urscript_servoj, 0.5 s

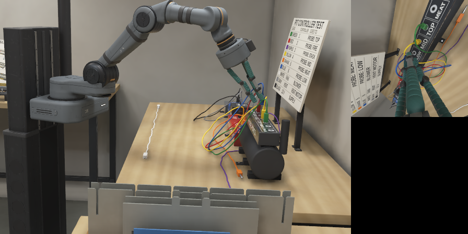R joints 5 1 37 59 1 65 -21, 801 5 1077, 51 21 -84, -8 -95 -29, 16. Torso joints 728. Base. Camera 1033 -1457 1347, -33 92 -23, 94 34 3
servoj([0.0830, 0.0172, 0.6456, 1.0336, 0.0152, 1.1280, -0.3628])
rq_move(222)
set_torso([0.728])
set_base([0.000, 0.000, 0.0000])

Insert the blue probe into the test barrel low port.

servoj([0.0811, 0.0195, 0.6462, 1.0825, 0.0443, 1.0712, -0.3652])
rq_move(255)
set_base([0.000, 0.000, 0.0002])
